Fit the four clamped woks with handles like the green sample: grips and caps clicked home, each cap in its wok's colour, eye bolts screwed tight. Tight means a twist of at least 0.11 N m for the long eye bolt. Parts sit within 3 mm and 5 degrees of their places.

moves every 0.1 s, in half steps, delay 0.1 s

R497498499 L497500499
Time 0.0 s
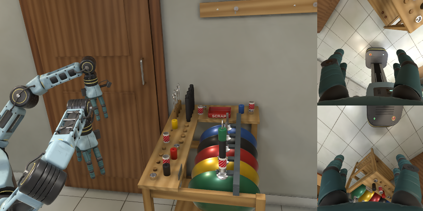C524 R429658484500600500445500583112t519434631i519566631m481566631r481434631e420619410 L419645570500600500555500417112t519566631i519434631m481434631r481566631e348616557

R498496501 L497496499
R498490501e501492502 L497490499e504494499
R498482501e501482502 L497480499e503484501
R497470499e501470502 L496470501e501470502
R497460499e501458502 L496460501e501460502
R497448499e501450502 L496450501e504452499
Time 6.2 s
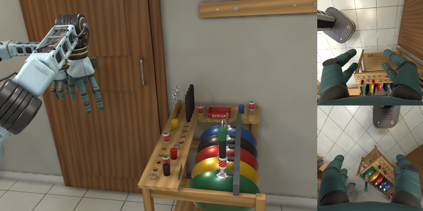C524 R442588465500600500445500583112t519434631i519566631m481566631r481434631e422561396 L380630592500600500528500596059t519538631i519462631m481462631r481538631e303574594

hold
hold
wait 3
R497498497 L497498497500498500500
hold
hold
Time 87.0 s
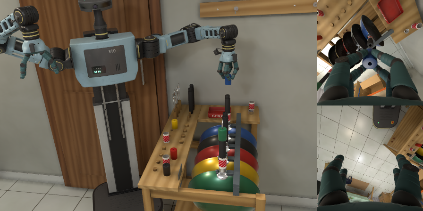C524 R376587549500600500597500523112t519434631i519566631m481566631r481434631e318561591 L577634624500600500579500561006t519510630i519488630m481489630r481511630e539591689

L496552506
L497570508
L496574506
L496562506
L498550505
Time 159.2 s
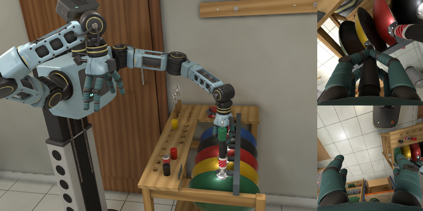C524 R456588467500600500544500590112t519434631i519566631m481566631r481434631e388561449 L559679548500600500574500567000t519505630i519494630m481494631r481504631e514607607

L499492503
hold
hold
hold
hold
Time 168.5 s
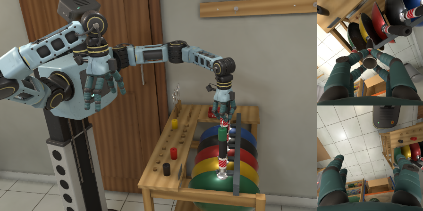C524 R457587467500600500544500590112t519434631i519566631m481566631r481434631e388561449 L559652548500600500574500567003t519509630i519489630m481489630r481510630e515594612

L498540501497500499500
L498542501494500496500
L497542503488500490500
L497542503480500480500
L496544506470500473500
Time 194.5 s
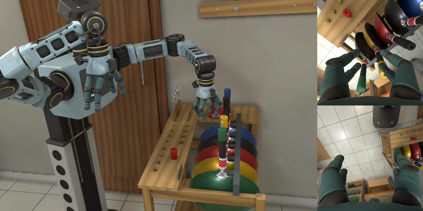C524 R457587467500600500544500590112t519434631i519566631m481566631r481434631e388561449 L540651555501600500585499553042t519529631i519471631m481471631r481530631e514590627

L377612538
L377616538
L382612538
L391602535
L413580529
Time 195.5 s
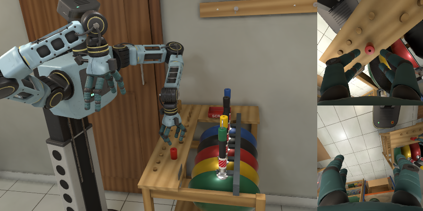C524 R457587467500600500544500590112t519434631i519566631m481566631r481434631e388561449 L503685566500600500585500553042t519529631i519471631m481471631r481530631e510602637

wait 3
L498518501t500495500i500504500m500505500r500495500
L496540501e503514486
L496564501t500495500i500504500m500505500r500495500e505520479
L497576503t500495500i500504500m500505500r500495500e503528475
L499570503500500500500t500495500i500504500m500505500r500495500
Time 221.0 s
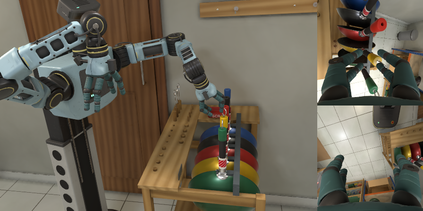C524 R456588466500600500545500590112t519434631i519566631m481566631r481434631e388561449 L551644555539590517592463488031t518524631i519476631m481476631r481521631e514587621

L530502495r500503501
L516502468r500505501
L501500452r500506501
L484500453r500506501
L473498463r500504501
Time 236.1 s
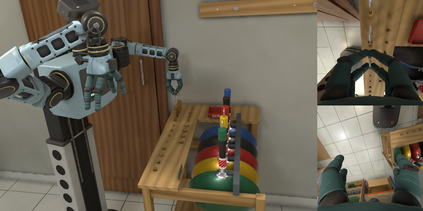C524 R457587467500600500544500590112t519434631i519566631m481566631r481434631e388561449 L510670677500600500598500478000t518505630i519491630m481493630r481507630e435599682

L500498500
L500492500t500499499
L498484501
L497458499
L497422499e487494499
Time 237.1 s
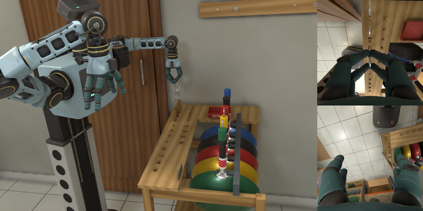C524 R457587467500600500544500590112t519434631i519566631m481566631r481434631e388561449 L510650676500600500598500478000t518506630i519492630m481494630r481507630e434597681

L524466384
L531472356e578496507
L533472340e600496505
L533472333e616498497
L534472331e632496486
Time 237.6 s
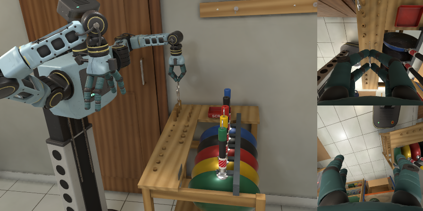C524 R457587467500600500544500590112t519434631i519566631m481566631r481434631e388561449 L516642653500600501598500478000t518506630i519492630m481494630r481507630e446595683

L534470331e643494471
L534470331e652492455
L540462335
L547452343
L561436357
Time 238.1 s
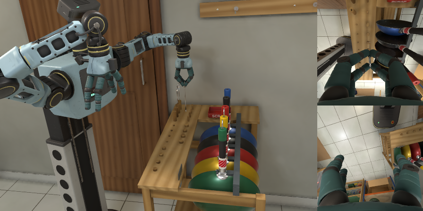C524 R457587467500600500544500590112t519434631i519566631m481566631r481434631e388561449 L523636619500600501598501478000t518506630i519492630m481494630r481507630e475594676

L573420372
L584406383
L589398391
L587400401e577446377
L579408410e556432383
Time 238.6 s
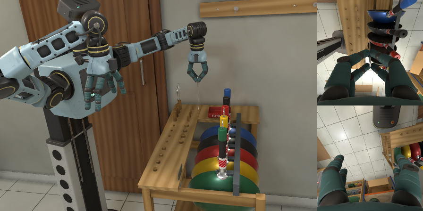C524 R457587467500600500544500590112t519434631i519566631m481566631r481434631e388561449 L539620593499600501598501478000t518506630i519492630m481494630r481507630e501590655

L581424426e536422392
L593442441e524430395
L593464458
L580480474
L554492486
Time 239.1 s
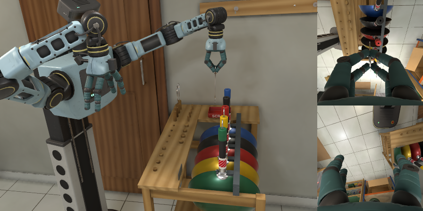C524 R457587467500600500544500590112t519434631i519566631m481566631r481434631e388561449 L557606577498600500598502478000t518506630i519492630m481494630r481507630e510576632

hold
hold
L501498504
hold
hold
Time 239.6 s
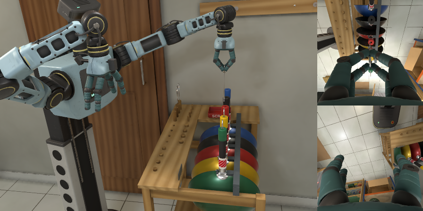C524 R457587467500600500544500590112t519434631i519566631m481566631r481434631e388561449 L564605575500600500598500478000t518506630i519492630m481494630r481507630e511575625

hold
hold
hold
hold
hold
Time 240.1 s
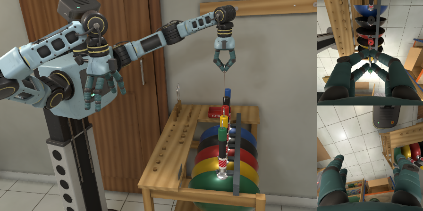C524 R457587467500600500544500590112t519434631i519566631m481566631r481434631e388561449 L564605576500600500598500478000t518506630i519492630m481494630r481507630e511575625

hold
L497498503
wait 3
L497502499
L499506496
L499512492
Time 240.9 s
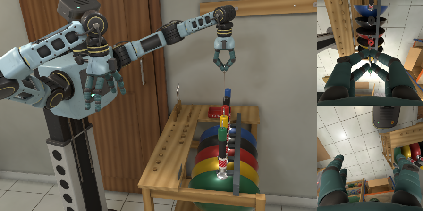C524 R457587467500600500544500590112t519434631i519566631m481566631r481434631e388561449 L564605576500600500598500478000t518506630i519492630m481494630r481507630e511575626

L499516487
L499518487
L500516489
L500512494
L499508496
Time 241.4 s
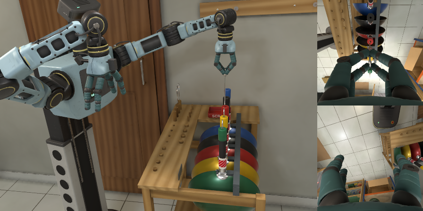C524 R457587467500600500544500590112t519434631i519566631m481566631r481434631e388561449 L564609573500600500598500478000t518506630i519492630m481494630r481507630e512576624

L497508499
L496508501
hold
L497504503
hold
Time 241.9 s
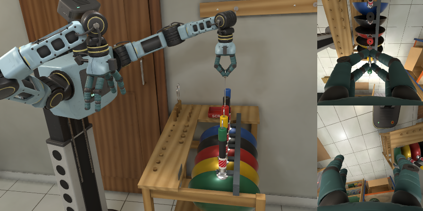C524 R457587467500600500544500590112t519434631i519566631m481566631r481434631e388561449 L564610573500600500598500478000t518506630i519492630m481494630r481507630e512577625

hold
L498500501
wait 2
L497502503
L498510505498500501500
L498522511496500500500
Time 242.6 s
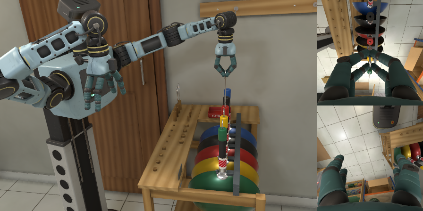C524 R457587467500600500544500590112t519434631i519566631m481566631r481434631e388561449 L564611573500600500598500478000t518506630i519492630m481494630r481507630e512577625

L497536516
L497550516496500500500
L498564511496500500500
L497584503
L497598499
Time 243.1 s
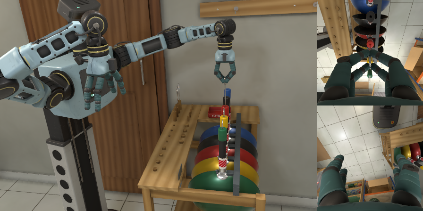C524 R457587467500600500544500590112t519434631i519566631m481566631r481434631e388561449 L565620575500600497598499478000t518506630i519492630m481494630r481507630e512581630

L497606497
L499602496
L497584497
L497560499
L496536501
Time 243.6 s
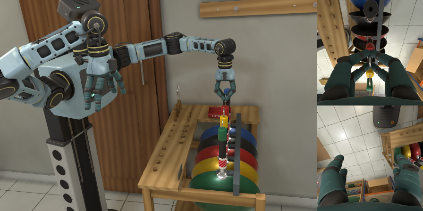C524 R457587467500600500544500590112t519434631i519566631m481566631r481434631e388561449 L565640574500600497598499478000t518506630i519492630m481494630r481507630e512589632

L498518501
L498508501
Lt500500501i500502500
Lr500497499
L497500503t501499500
Li500502500
Lt500497499i500503500
L498500501502514499500t499496499i500505498m500504499r500494498
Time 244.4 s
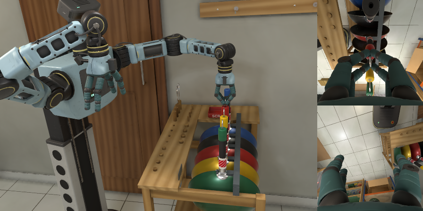C524 R457587467500600500544500590112t519434631i519566631m481566631r481434631e388561449 L565644574500600497598499478000t519506630i519493630m481494629r481508630e512591633

L497500499506536500500t499491496i500514493m500513494r500485493
L497500497506566500500t500487493i500521488m500520489r500478488
L497500497506592500500i500520488e501494487
L497500499502602499500t499491495i500515491m500514492r500483491
L497500499500598500500t499490494i500518489m500516490r500481489
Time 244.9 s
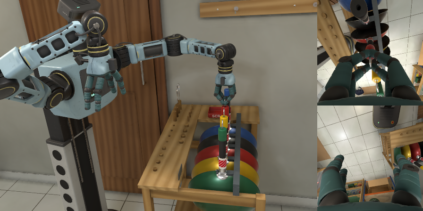C524 R457587467500600500544500590112t519434631i519566631m481566631r481434631e388561449 L564644574500600500587500450000t520503629i519495630m481497629r481507630e513591631

L497500499500574500500t499489494i500519489m500517490r500480489
L496500500500544500500
hold
hold
hold
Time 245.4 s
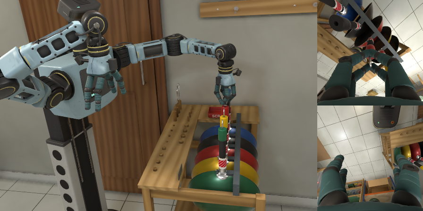C524 R457587467500600500544500590112t519434631i519566631m481566631r481434631e388561449 L565644574500600500554500416000t520502629i519495630m481497629r481507630e513590631

hold
L496498501495492491500t499492496i500516491m500513492r500483491
L497500503491482482500t499504500i500503497m500500498r500496497
L497500508488476475500t499517502i500487501m500485502r500512501
L495500510488474473500t499521502i500481501m500480502r500517501
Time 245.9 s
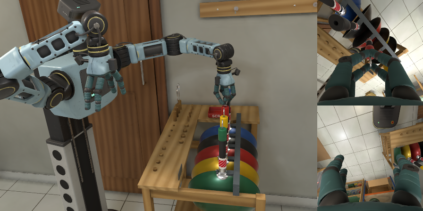C524 R457587467500600500544500590112t519434631i519566631m481566631r481434631e388561449 L565644574505600497557495418000t520505629i519494629m481494629r481507629e512590633

L494500513489474470500t499518502i500481502m500481503r500518502
L492498514489474470500t499508500i500490501m500490501r500510501
L490498514491474469500r500504500
L486498514491474471500
L484498515493474471500
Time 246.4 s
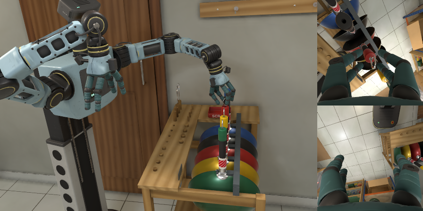C524 R457587467500600500544500590112t519434631i519566631m481566631r481434631e388561449 L564644576527596493568476431032t518525631i519476631m481476631r481525631e508591644

L480500514494474472500
L472500506497474480500
L465500503498472490500r500499500
L469500508499470496500r500499500
L477498519500470500500
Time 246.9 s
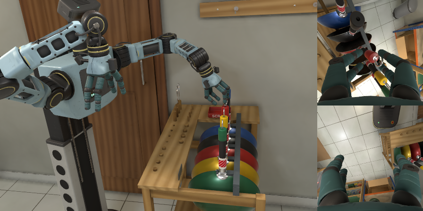C524 R457587467500600500544500590112t519434631i519566631m481566631r481434631e388561449 L560644578542591497576463446032t518525631i519476631m481476631r481527631e505592650

L493498533500470500500r500496499
L506498538500470500500r500495499
L519498533500470500500r500494499
L526500522500468500500e510490481
Re499496503 L523502498500470500500e521490464
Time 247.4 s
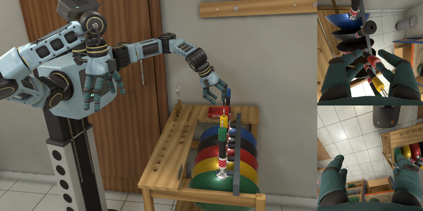C524 R456587467500600500544500590112t519434631i519566631m481566631r481434631e388561449 L559644584542590506585463463032t518525631i519476631m481476631r481520630e504592651

L514500475500470500500r500503501
L499498458500470500500r500504501
L485498448500470500500r500505501
L473498450500476500500r500506501
L465498460500482500500r500504501
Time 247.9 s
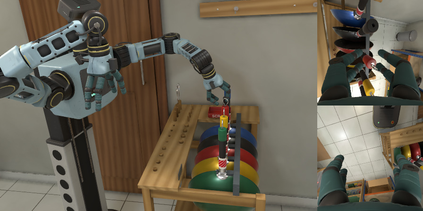C524 R457587467500600500544500590112t519434631i519566631m481566631r481434631e388561449 L561644579540591515591463483032t518525631i519476631m481476631r481525631e509591642

L465498486r500499500
L468498512
L481498535r500495499
L497500548r500493499
L514500548r500493499
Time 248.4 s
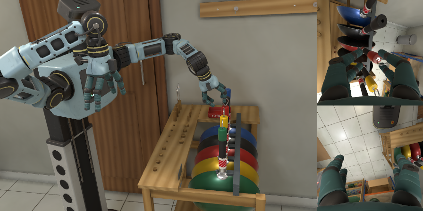C524 R457588466500600500544500590112t519434631i519566631m481566631r481434631e388561449 L556644578539591517592463488032t518525631i519476631m481476631r481528632e510591641

L526500539r500496499
L530500517
L527500492
L515500466r500504501
L499500453r500505501
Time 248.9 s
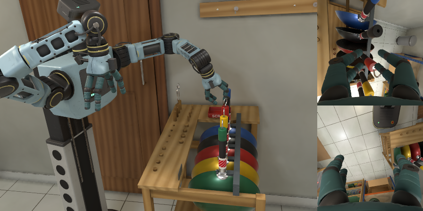C524 R457587467500600500544500590112t519434631i519566631m481566631r481434631e388561449 L560644583539591517592463489032t518525631i519476631m481476631r481519630e508591644

L484500453r500506501
L472498459r500504501
L466498483
L467498508r500497500
L479498534r500495499
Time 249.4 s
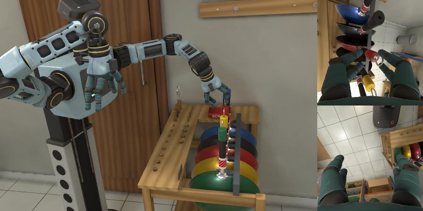C524 R457588466500600500544500590112t519434631i519566631m481566631r481434631e388561449 L558644575539591517592463489032t518525631i519476631m481476631r481529632e511591638

L494498547r500494499
L512498549r500493499
L524500542r500495499
L529500521
L528502494r500502500e509492479
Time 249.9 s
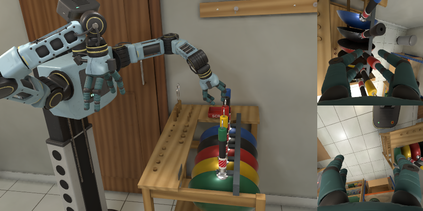C524 R456587467500600500544500590112t519434631i519566631m481566631r481434631e388561449 L558644583539591517592463488032t518525631i519476631m481476631r481519630e508592644

L516500468r500504501
L502500454r500505501
L486498452r500506501
L474498459r500504501
L466498479
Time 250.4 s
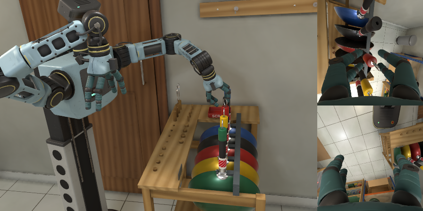C524 R457587467500600500544500590112t519434631i519566631m481566631r481434631e388560449 L560645578538591517592463489032t518525631i519476631m481476631r481527631e510591639

L465498505r500497500
L477498530r500495499
L492498548r500494499
L510498550r500493499
L523498543r500494499
